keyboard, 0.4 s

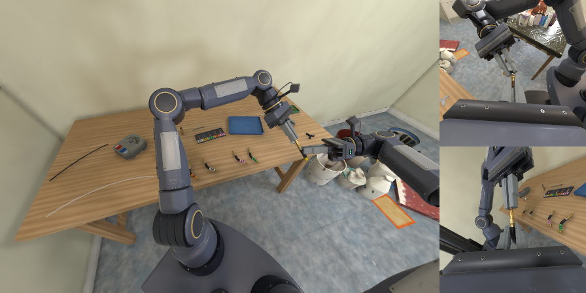R 308 406 336, -97 22 8, 19 56 81, 12. L 262 374 369, 57 60 -56, -64 -9 -76, 5. Camera 656, 0 76 66, 100 0 0

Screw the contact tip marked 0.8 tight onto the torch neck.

R> x12 L> d1 i27 e29 l26 x5
